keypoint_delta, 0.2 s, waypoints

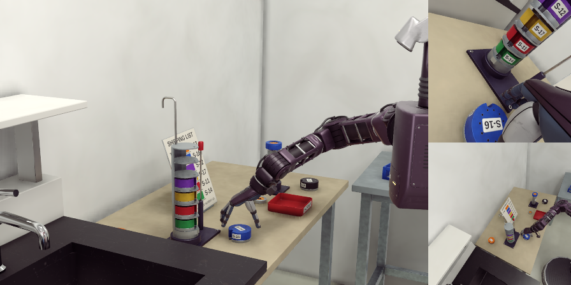R 79 631 1528, 0 100 0, -99 0 14, 81, tips 13 -11 103, 17 90 104, 3 90 105, -11 90 102, -24 88 86. Base. Camera 678, 0 24 97, 100 0 0

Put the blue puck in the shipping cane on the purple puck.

R502525500497501500497499500t500500501i501500500m500500500r500500500l500500500 B500500500
